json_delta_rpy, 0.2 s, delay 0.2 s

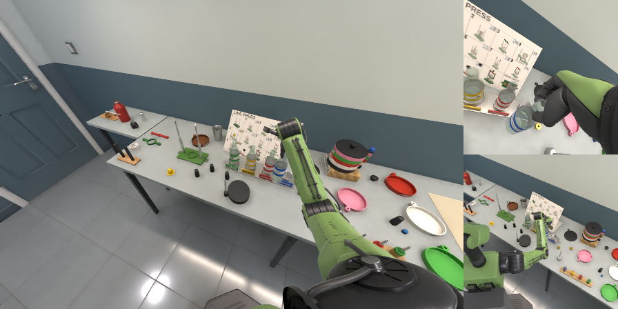R 560 -422 287, 0 0 -100, 55 -84 0, 20, tips 17 27 124, 25 61 125, 6 63 125, -10 43 56. Base. Camera 128 -26 783, 69 -22 -69, -30 -95 0

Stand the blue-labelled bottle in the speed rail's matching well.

{"arm": {"position": {"x": 0.7, "y": 1.4, "z": 0.2}, "rotation": {"roll": 0.2, "pitch": -0.1, "yaw": 0.6}, "grip": 0.05}, "base": {"forward": 0.0, "left": 0.0, "turn_left": -0.1}}
